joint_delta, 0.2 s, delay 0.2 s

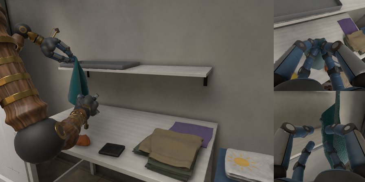R joints 98 29 -131 102 -40 1 20, 658 -62 200, 81 57 -12, -31 59 74, 46, tips 0 -33 179, 33 0 179, 0 33 179, -33 0 179. L joints 16 14 -26 135 24 -93 141, 664 54 466, 67 -46 -58, 12 -70 70, 2, tips 0 10 180, 14 -3 181, 2 -11 180, -11 2 182. Torso joints 543. Base. Camera -153 -836 545, 85 46 -25, 47 -88 -3

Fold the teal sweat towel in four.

R571460448499482488480500t500499500i501500500m500500500r500500501 L492498496509471499520498t500481488i472503482m498527483r530498481 B500500500
